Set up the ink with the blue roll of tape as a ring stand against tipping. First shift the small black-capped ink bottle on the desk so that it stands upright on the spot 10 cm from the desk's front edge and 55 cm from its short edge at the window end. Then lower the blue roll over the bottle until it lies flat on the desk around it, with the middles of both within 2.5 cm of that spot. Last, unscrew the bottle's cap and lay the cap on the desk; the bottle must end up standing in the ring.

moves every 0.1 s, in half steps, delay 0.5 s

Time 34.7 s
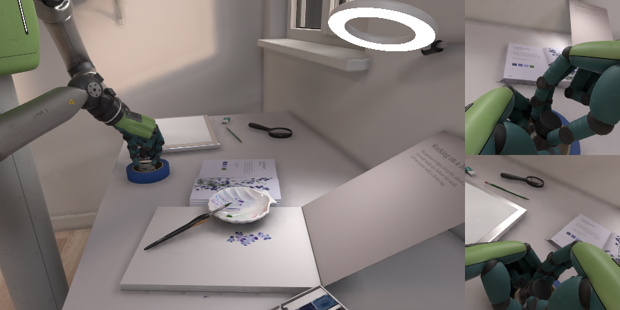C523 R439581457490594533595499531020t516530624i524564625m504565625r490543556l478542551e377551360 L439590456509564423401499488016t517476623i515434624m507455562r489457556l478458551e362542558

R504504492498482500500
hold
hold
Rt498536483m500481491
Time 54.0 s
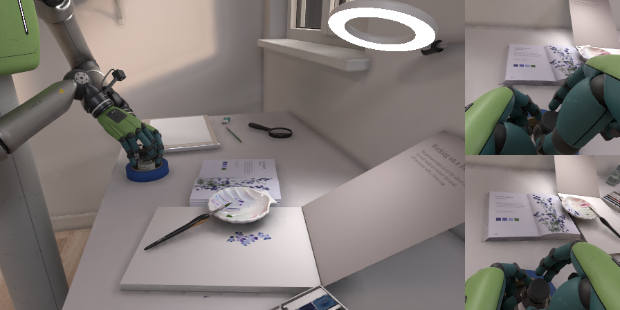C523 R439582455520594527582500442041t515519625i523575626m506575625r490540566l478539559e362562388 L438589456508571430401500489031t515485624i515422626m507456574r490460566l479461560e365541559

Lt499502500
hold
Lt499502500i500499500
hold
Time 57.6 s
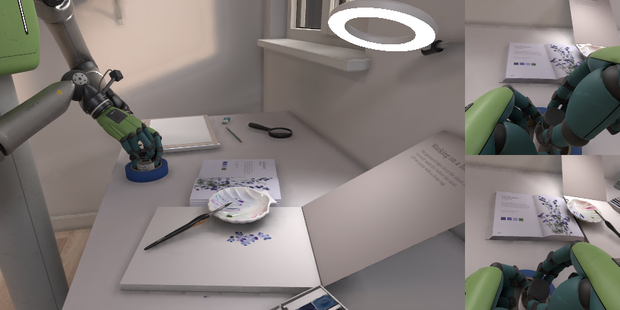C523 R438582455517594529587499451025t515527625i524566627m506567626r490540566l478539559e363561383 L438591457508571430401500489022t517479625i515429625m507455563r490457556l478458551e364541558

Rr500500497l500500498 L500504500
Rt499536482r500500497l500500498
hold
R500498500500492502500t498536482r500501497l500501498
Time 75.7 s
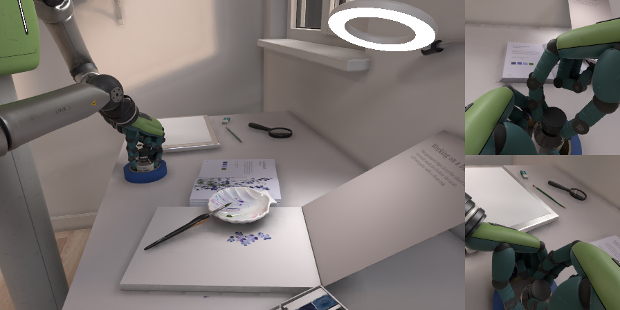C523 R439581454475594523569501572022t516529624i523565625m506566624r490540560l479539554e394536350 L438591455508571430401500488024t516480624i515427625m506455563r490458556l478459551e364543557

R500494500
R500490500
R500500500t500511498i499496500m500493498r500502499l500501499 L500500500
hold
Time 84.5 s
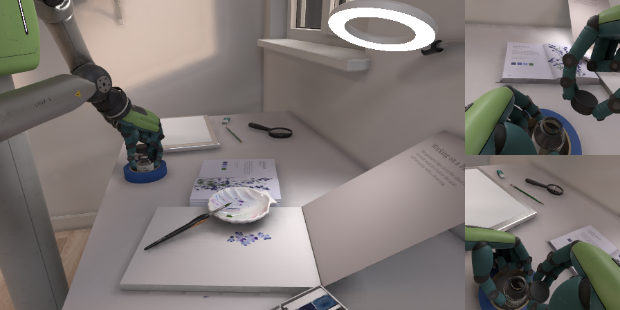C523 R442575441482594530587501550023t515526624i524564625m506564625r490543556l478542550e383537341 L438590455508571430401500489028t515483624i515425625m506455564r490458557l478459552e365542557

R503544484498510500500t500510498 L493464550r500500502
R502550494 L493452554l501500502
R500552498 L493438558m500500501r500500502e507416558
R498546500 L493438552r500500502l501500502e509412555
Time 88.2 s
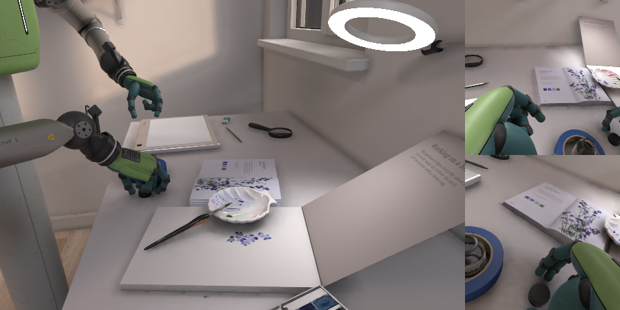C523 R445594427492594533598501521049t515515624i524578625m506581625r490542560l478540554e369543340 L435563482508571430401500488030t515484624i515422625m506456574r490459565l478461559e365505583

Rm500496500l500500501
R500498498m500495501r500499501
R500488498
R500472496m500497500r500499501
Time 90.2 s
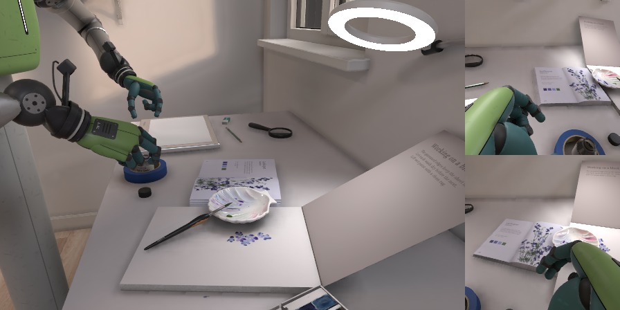C523 R448566409504579561600500494050t515514624i524579625m506579625r490540566l479538559e356531324 L435563482508571430401500488030t515484624i515422625m506456574r490459565l478461559e365505583

hold
hold
hold
hold
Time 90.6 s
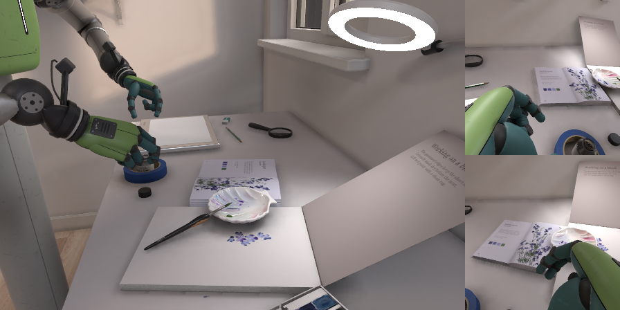C523 R448566409504579562600500494050t515514624i524579625m506579625r490540566l479538559e356531324 L435563482508571430401500488030t515484624i515422625m506456574r490459565l478461559e365505583

hold
hold
hold
hold
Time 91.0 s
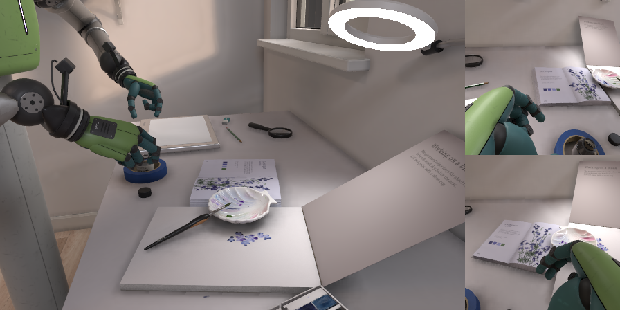C523 R448566409504579562600500494050t515514624i524579625m506579625r490540566l479538559e356531324 L435563482508571430401500488030t515484624i515422625m506456574r490459565l478461559e365505583

done
